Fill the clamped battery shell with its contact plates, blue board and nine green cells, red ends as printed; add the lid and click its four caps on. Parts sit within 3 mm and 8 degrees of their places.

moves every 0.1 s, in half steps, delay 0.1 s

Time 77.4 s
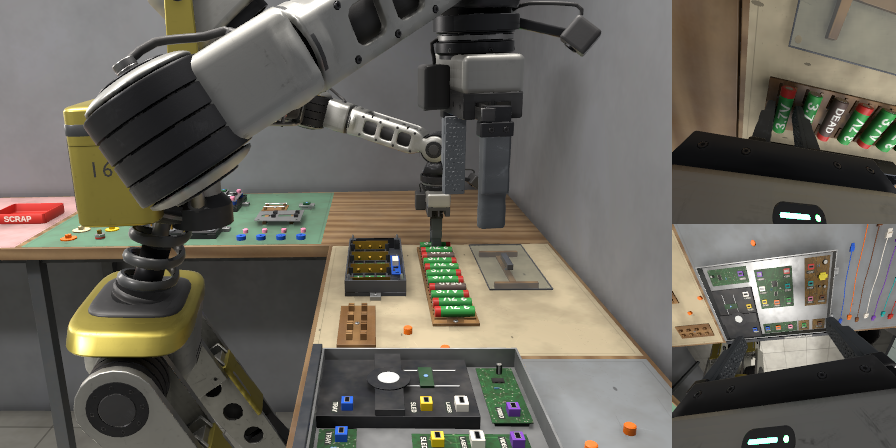C517 R528541388500600500508500400110e472517355 L550613581500600500495500400020e483538602

hold
L500496500
L500482500
L498464498500502500500
L482450495500518500500
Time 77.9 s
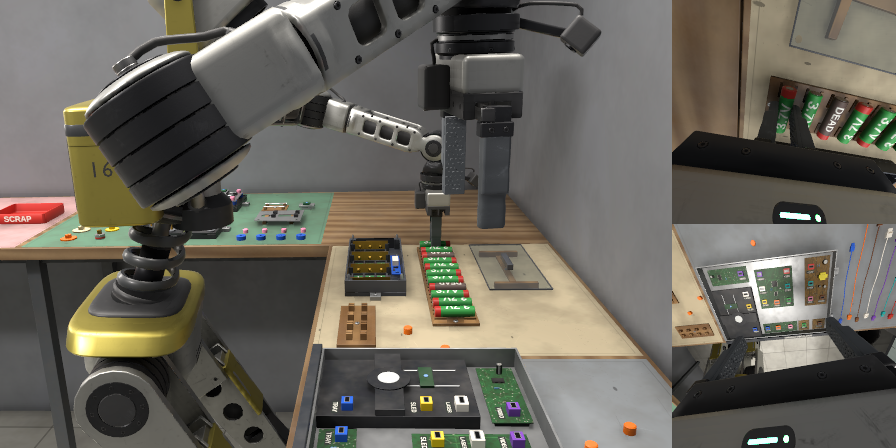C517 R528541388500600500508500400110e472517355 L550612581500600500495500400017e483537602

L462448493500540500500
L444464492500560500500
L435486489500572500500
L431498487500578502500
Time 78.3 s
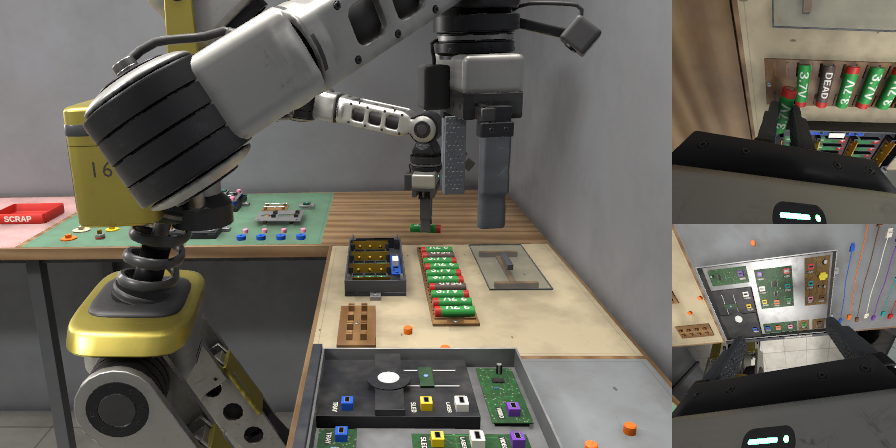C517 R528541388500600500508500400110e472517355 L541602579501600500462501407017e473534607

L429500485500578502500
L429500485500578502500
L429500487500578500500
L429500487498578500500
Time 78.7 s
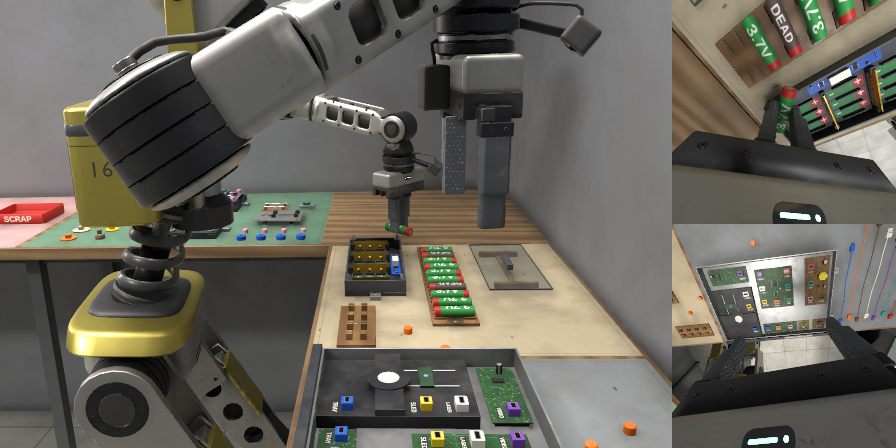C517 R528541388500600500508500400110e472517355 L528602577500600501422501437017e465533610

L429500487498578502500
L435506489500572502500
L447512490500560500500
L468520494500536500500
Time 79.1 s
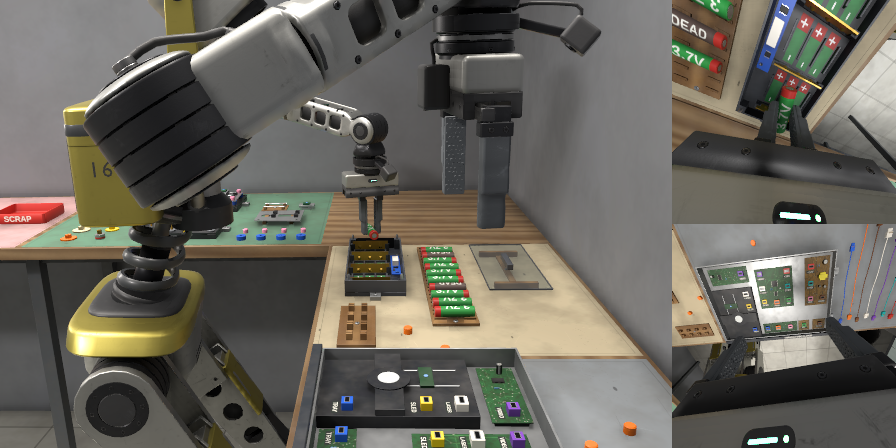C517 R528541388500600500508500400110e472517355 L511603574500600500400500494017e451532612

L486522497500514500500
L498516500
hold
hold
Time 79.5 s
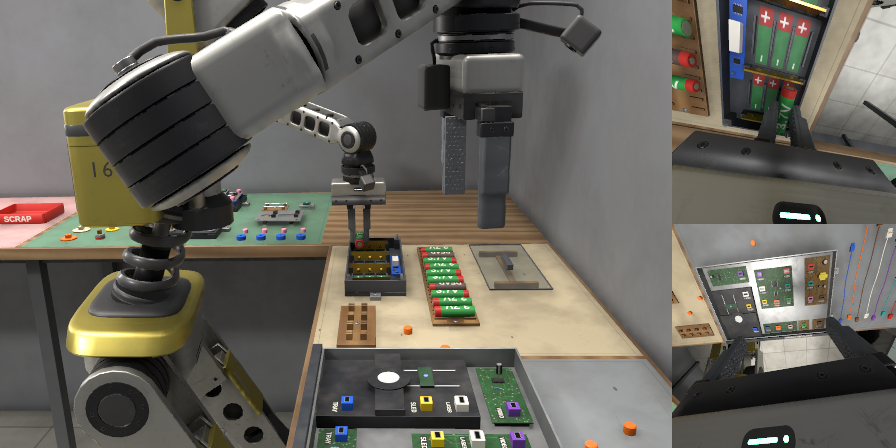C517 R528541388500600500508500400110e472517355 L508606573501600500400501505017e450532612

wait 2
L498508498
L498516498500502502500
L498520500
L500518500
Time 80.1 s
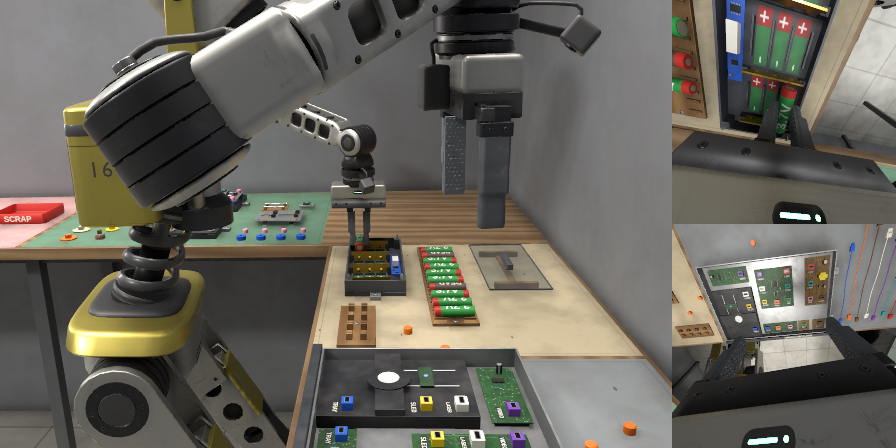C517 R528541388500600500508500400110e472517355 L508609573500600500400500506017e451533612

L500516500
L500514500
L500508500
hold
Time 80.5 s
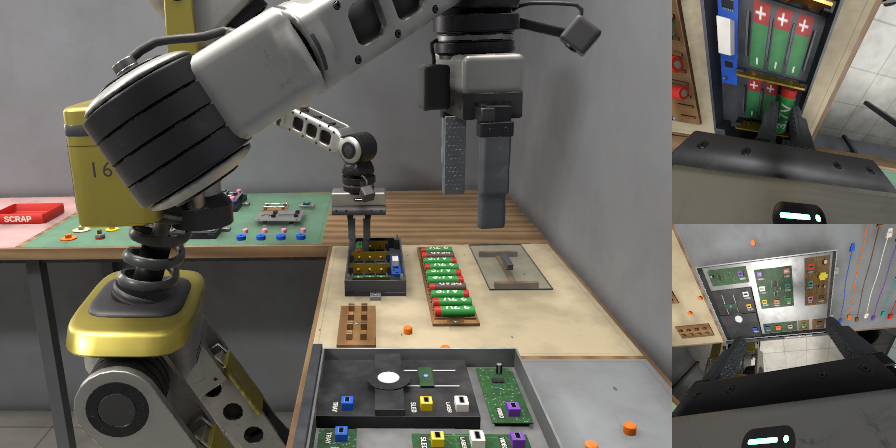C517 R528541388500600500508500400110e472517355 L508612573500600500400500506017e452533612

hold
L500500500500500500510
L500500500500500500503
L500494500
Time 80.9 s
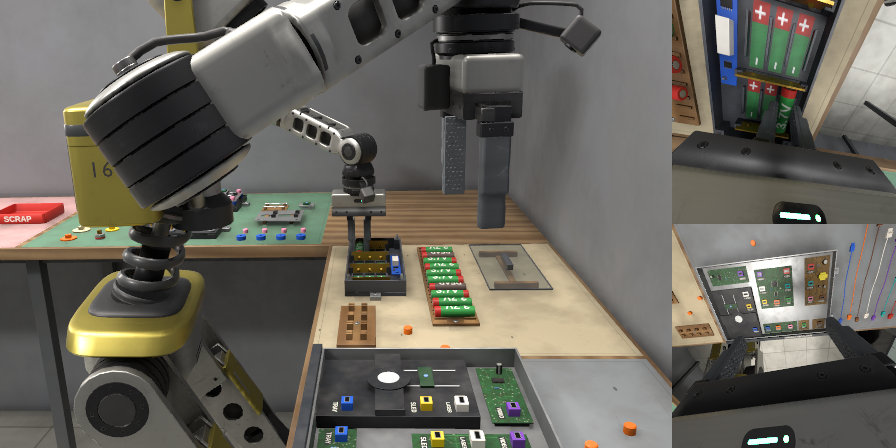C517 R528541388500600500507500400110e472517355 L509612573500600500400501506024e452533612

L498484500
L506468500500492500500
L518450499500480500500
L536454499500460500505
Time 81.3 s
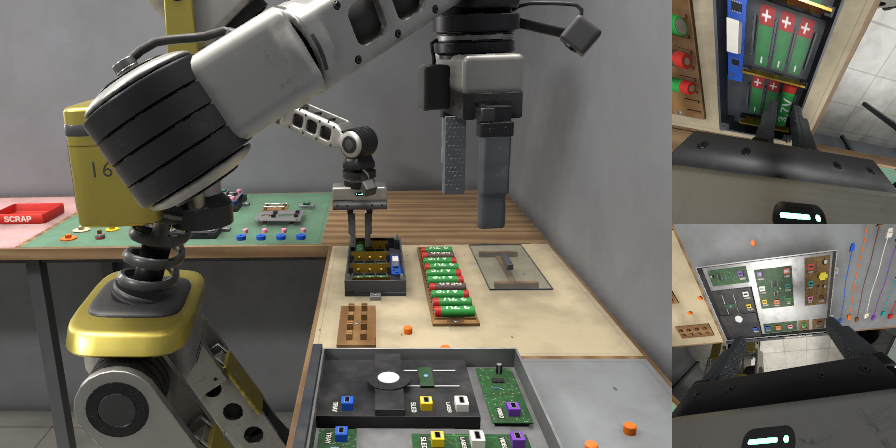C517 R528541388500600500508500400110e472517355 L509607573500600500400500501020e451533612

L558474500500438500500e548498496
L570494499500424500500e565502491
L574500500500418500500e567504487
L572500499500418500500e563506485
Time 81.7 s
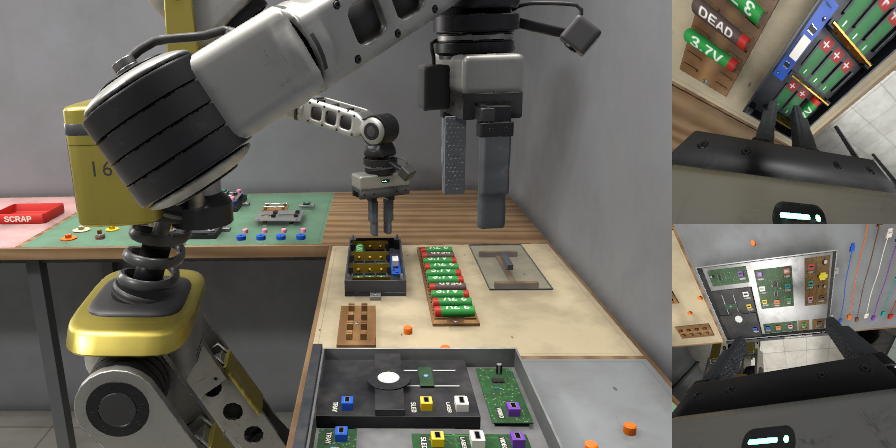C517 R528541388500600500507500400110e472518355 L523602573500600500414500450025e463533610

L572498499500418500500e561502483
L574500500502420500500
L574498500502420500500
L570502499500422498500
